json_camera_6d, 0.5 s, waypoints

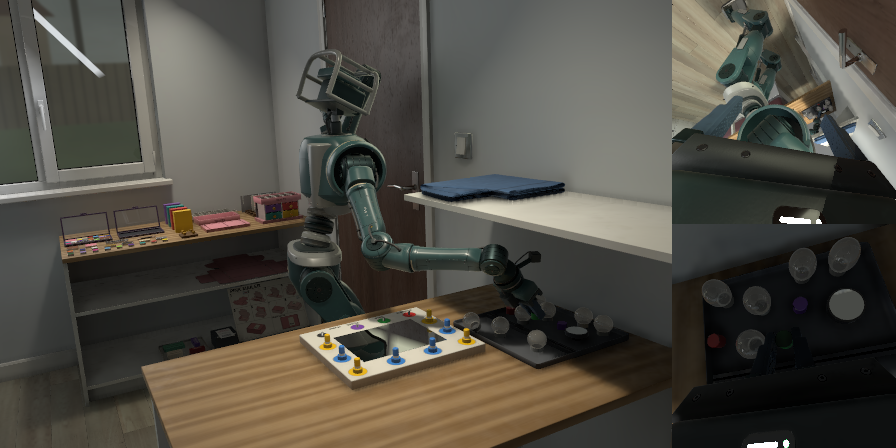R 509 225 1509, 62 66 42, 43 15 -89, 22. L 22 -300 2342, 27 89 -36, 86 -39 -32, 110. Base. Camera 618, -6 -98 -21
{"right": {"position": [0.509, 0.225, 1.509], "rotation": [0.654, -0.731, 0.195, 0.435, 0.152, -0.888], "gripper": 0.022}, "left": {"position": [0.022, -0.300, 2.342], "rotation": [0.428, 0.221, 0.876, 0.862, -0.391, -0.323], "gripper": 0.110}, "base": [0.000, 0.000, 0.000]}

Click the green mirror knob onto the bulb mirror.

{"right": {"position": [0.393, 0.191, 1.516], "rotation": [0.654, -0.732, 0.192, 0.434, 0.156, -0.887], "gripper": 0.010}, "left": {"position": [0.021, -0.300, 2.342], "rotation": [0.428, 0.221, 0.876, 0.862, -0.391, -0.323], "gripper": 0.110}, "base": [0.000, 0.000, 0.000]}
